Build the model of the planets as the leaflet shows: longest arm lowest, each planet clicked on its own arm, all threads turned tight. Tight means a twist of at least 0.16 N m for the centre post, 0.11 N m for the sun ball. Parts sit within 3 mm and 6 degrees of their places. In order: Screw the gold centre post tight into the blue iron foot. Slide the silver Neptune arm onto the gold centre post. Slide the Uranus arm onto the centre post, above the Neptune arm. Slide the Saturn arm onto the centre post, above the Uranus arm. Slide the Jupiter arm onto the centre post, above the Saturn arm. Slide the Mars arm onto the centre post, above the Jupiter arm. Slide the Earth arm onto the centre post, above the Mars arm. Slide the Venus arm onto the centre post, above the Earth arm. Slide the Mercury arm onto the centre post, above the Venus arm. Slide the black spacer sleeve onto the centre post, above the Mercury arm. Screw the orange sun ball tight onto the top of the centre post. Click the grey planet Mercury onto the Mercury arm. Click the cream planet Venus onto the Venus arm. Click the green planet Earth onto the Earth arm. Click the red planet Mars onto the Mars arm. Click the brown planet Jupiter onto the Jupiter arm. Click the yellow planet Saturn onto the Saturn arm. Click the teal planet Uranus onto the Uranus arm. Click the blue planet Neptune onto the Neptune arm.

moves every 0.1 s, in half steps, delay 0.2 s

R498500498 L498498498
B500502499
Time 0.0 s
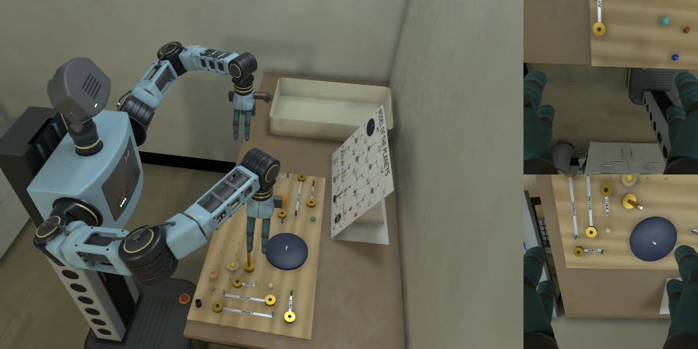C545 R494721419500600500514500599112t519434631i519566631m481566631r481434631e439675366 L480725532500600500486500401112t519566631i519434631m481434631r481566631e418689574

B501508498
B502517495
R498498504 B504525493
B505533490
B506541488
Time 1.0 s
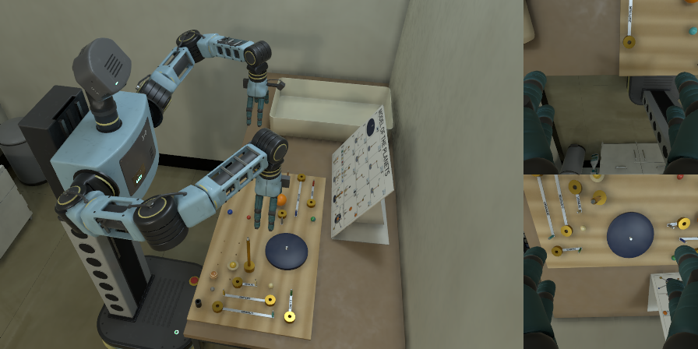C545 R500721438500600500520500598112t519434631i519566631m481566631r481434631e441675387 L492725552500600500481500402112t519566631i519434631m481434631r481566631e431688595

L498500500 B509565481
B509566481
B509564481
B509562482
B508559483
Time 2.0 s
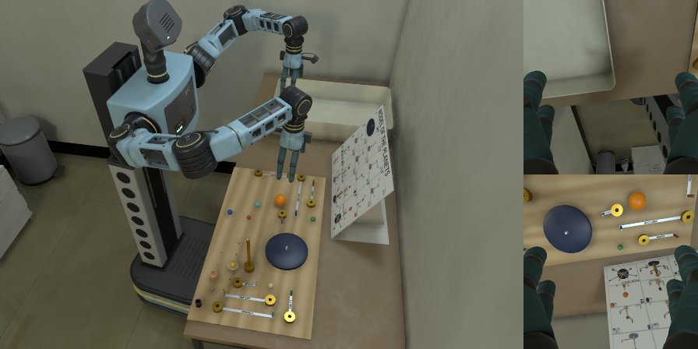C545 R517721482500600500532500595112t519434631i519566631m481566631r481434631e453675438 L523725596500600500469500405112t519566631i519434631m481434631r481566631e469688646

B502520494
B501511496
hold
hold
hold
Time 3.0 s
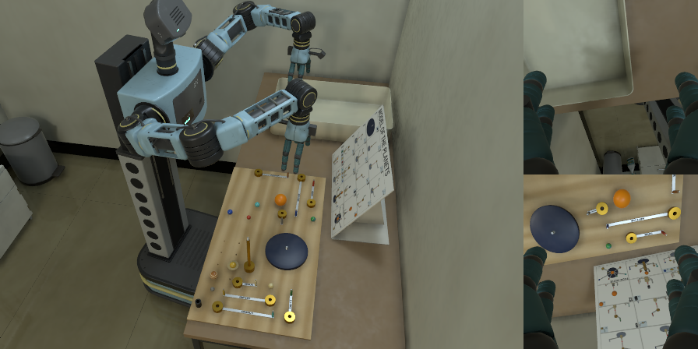C545 R521721489500600500534500594112t519434631i519566631m481566631r481434631e456675449 L529725603500600500466500406112t519566631i519434631m481434631r481566631e478689656

E499500
E484502
E457504
E430507
E419507
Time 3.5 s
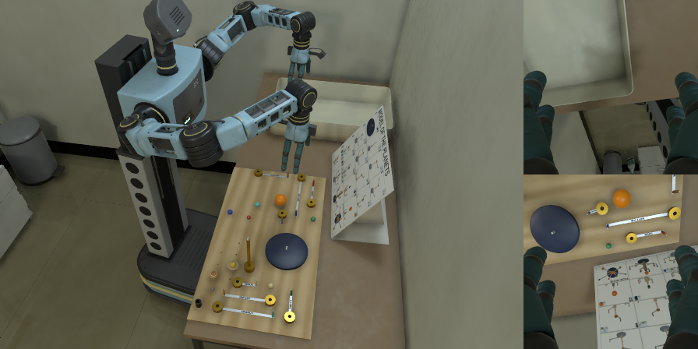C545 R520721489500600500534500594112t519434631i519566631m481566631r481434631e456675449 L529725602500600500466500406112t519566631i519434631m481434631r481566631e478689656

E431506
hold
hold
hold
hold
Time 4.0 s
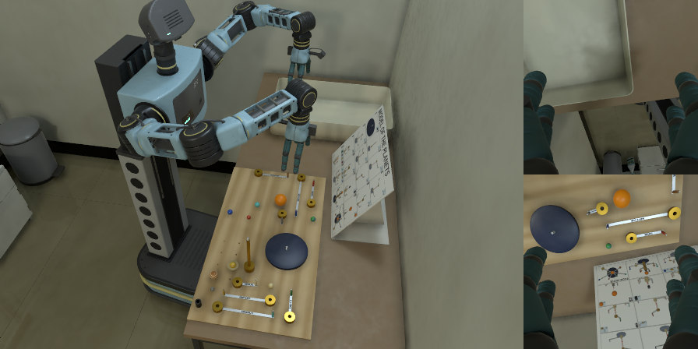C545 R520721489500600500534500594112t519434631i519566631m481566631r481434631e456675449 L529725602500600500466500406112t519566631i519434631m481434631r481566631e478689656

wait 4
R495500503503496501500
R494504509510490501500
R491508518520482501500e496508491
R486510526529472500500e494510484
R483508536538464499500e492512481
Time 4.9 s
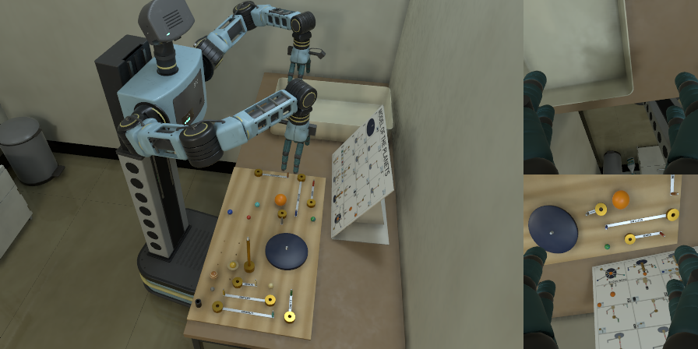C545 R520721490499600502532499595112t519434631i519566631m481566631r481434631e456675448 L529725603500600500466500406112t519566631i519434631m481434631r481566631e478689656

R481506544545456496500e488518475
R480500552557452491500e485522471
R480492559566448484500e479526466
R479480562575448476500e477530462
R481466561580450465500e472534459
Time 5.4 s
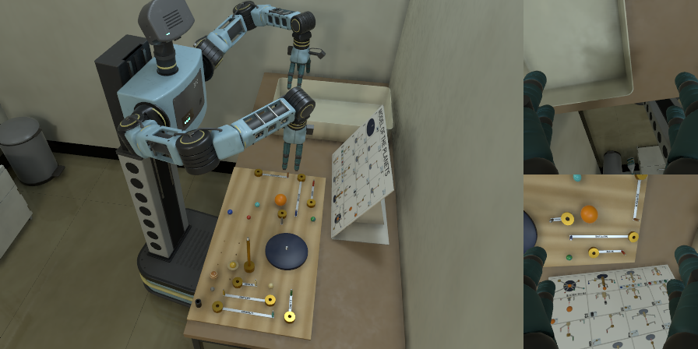C545 R517723499497596529505471596112t519434631i519566631m481566631r481434631e453678444 L529725603500600500466500406112t519566631i519434631m481434631r481566631e478688656

R486448555585456455500e465536456
R493432543589468442500e459536453
R506418527590482432500e453540452
R518410502587498425500e449544453
R532406476579516420500e443544454
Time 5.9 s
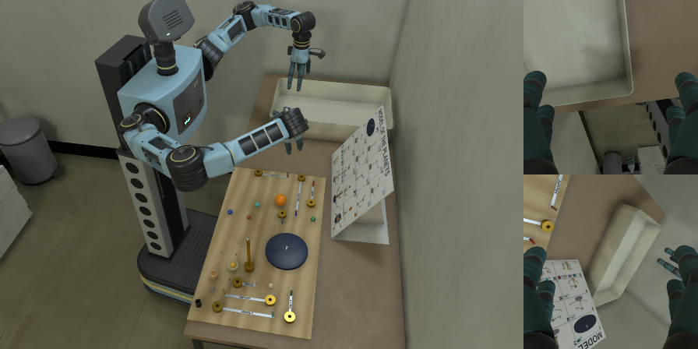C545 R515714513500565576462430560112t519434631i519566631m481566631r481434631e447684435 L529725602500600500466500406112t519566631i519434631m481434631r481566631e478689656

R542412445569536420500e437542456
R554428415555556424500e428542457
R561446394536572428500e432540464
R568458394509580431500e444528475 Le502496499
R569460410480582431500e467512486
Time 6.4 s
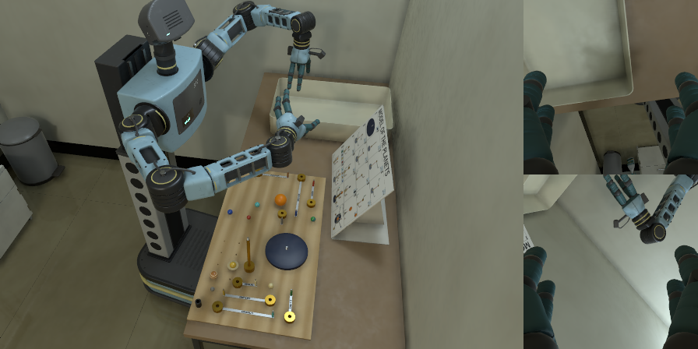C545 R523694508533506594426440530112t519434631i519566631m481566631r481434631e434693425 L529725602500600500466500406112t519566631i519434631m481434631r481566631e478689656

R568464430453582438500e484502494
R559472441434578448500e494498499
R545488445418572461500e500498500
R529504447410562474500e500500500
R514520449403552488500e500500500
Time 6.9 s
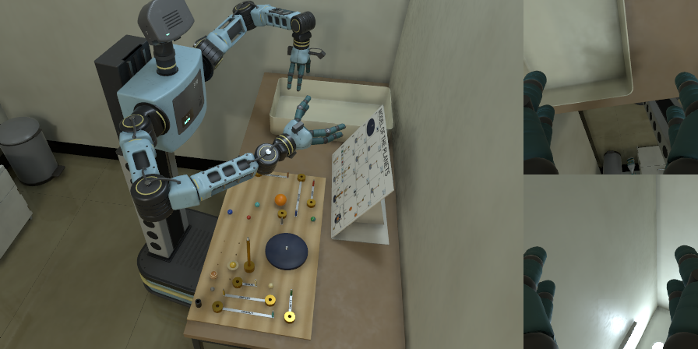C545 R539685488577489563436486576112t519434631i519566631m481566631r481434631e427695422 L529725602500600500466500406112t519566631i519434631m481434631r481566631e478688656

R499536452396542503500e500498500
R484546455390536519500e504490502
R470550455390530530500e507488503
R454550449394526540500e511486505
R441564424407524555500e504484502
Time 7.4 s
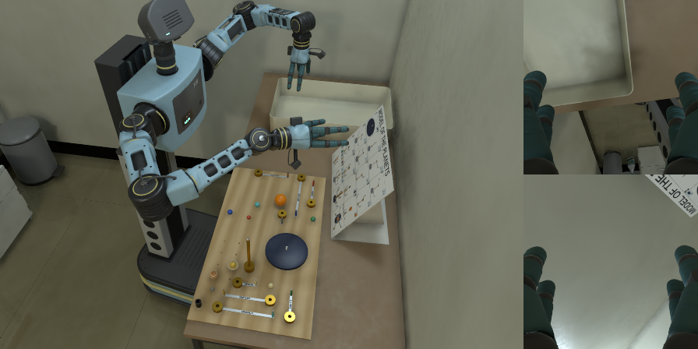C545 R543691477595515529468552579112t519434631i519566631m481566631r481434631e426694421 L529725602500600500466500406112t519566631i519434631m481434631r481566631e478688656

R423598383425522579500e492486498
R403624356450520601500e479484495
R380626357473514610500e474486493
R366608383489506606500e475482495
R364580413502498595500e475486495
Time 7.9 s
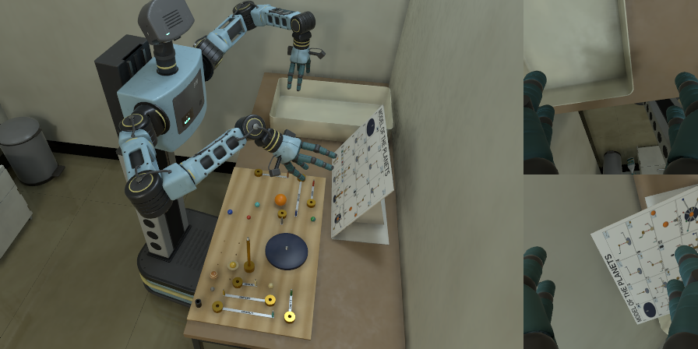C545 R530709457578562490447573543112t519434631i519566631m481566631r481434631e424692421 L529725603500600500466500406112t519566631i519434631m481434631r481566631e478688656

R372554439510492583500e481492496
R387534461515488569500e486496497
R404520475517488558500e489496498
R422510485516488545500e493492500
R443504490512492533500
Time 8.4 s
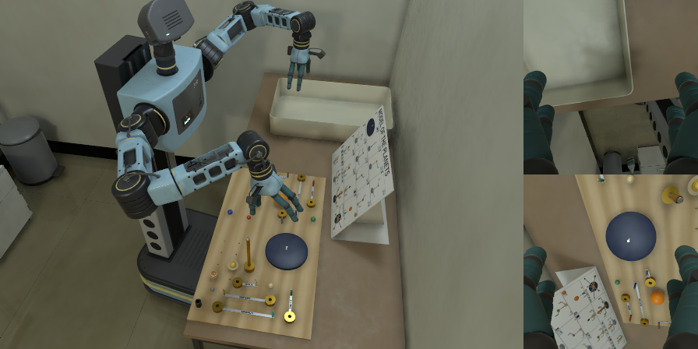C545 R501728438523597490412525540112t519434631i519566631m481566631r481434631e418690420 L529725602500600500466500406112t519566631i519434631m481434631r481566631e478688656

R465502495509494520500
R482500498
hold
hold
hold
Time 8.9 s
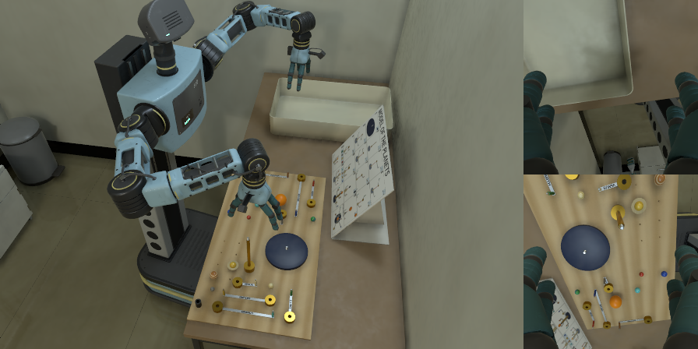C545 R490729436500600500406500535112t519434631i519566631m481566631r481434631e416689419 L529725602500600500466500406112t519566631i519434631m481434631r481566631e478689656

hold
hold
R497498499
R496498501
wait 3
R498510501t500506500i500494500m500494500r500506500 Lt500494500i500506500m500506500r500494500
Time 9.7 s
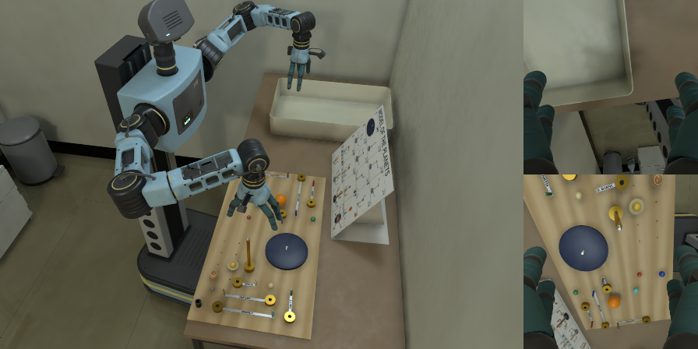C545 R489729436500600500406500535112t519434631i519566631m481566631r481434631e416689419 L529725602500600500466500406112t519566631i519434631m481434631r481566631e478689656

R498522501t500512500i500488500m500488500r500512500 Lt500488500i500512500m500512500r500488500
R498544501t500512500i500488500m500488500r500512500 Lt500488500i500512500m500512500r500488500
R497560499t500511500i500489500m500489500r500511500 Lt500489500i500511500m500511500r500489500
R497558499t500511500i500489500m500489500r500511500 Lt500489500i500511500m500511500r500489500
R497544499t500511500i500489500m500489500r500511500 Lt500489500i500511500m500511500r500489500
R497524499t500511500i500489500m500489500r500511500 Lt500489500i500511500m500511500r500489500
